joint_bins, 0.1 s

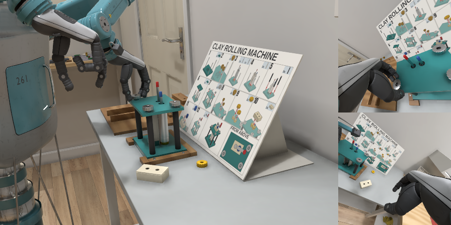R joints 62 66 -20 128 77 -95 32, 448 -302 263, 0 0 -100, 97 26 0, 24, tips 15 19 125, 15 74 125, 6 43 74. L joints 119 1 -109 101 90 -102 155, 446 36 150, 0 0 -100, -51 -86 0, 34, tips 15 -23 124, 24 -71 125, 6 -72 125. Torso joints 251. Base. Camera 730 -923 393, -19 94 -29, 98 17 -8

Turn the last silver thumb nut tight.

128 128 128 128 128 128 128 66 128 128 128 128 128 128 128 128 128 128 128 128 128 128 128 128 82 128 126 128 128 130 128 128 130 128 128 128 128 128
